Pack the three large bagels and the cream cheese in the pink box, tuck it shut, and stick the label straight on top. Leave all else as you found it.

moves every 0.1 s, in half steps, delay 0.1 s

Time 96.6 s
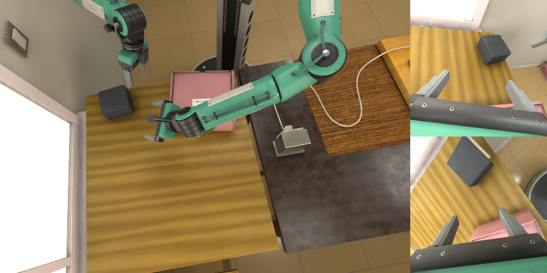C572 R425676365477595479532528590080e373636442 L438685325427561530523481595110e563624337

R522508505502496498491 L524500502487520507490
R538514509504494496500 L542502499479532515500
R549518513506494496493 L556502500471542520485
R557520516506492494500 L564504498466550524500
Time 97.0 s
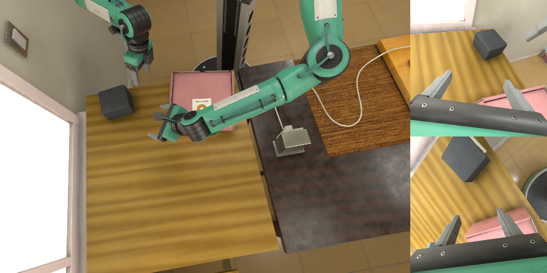C572 R431680366480596481530524592064e376639439 L446686324428559536544498590093e569629339

R559520516506490494493 L564502498466552526493
R555522516506490494500 L560504500468550528500e519522511
R557524516506490494493 L556506498468548532492e515518509
R557522516506492494500 L552508498470548534500e507524511
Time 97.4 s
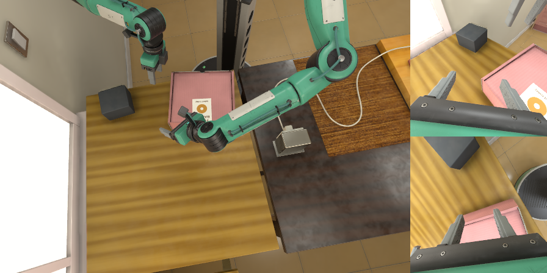C572 R444685369485598485524519595050e381643435 L459687323432555548570530565078e575633342

R557522516506492494493 L550510497470548534491
R557522516506490494500 L546510497471546538500
R555522516506490494493 L540510497471544540490
R555520516505492492500 L536514496471544540500
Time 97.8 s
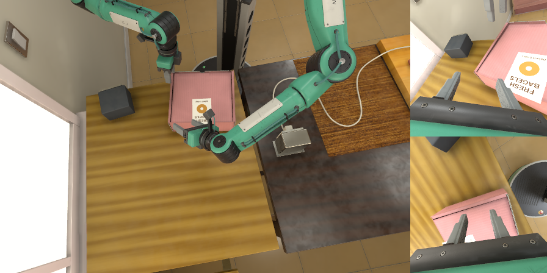C572 R455689372489599488518514597036e386646433 L468690322436550558575557534060e577638344

R553520514505492492493 L534516496473542542491
R553522516504490494500 L530518498475540544500
R557522516506490494493 L528518498475540546491
R555522516506492494500 L524518500475538548500e456514503
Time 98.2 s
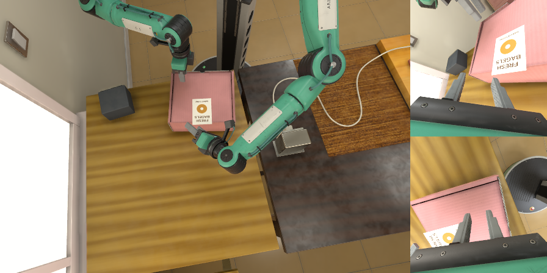C572 R468695375495600492512508599022e394651429 L476694320441541570553584495041e572644347

R557522516505492492490 L520522503476536551492
R555520518505490492500 L516524507476534553500
R551518516504490494500 L511524513478530551497
R539514513502494494500 L507518513483522539500
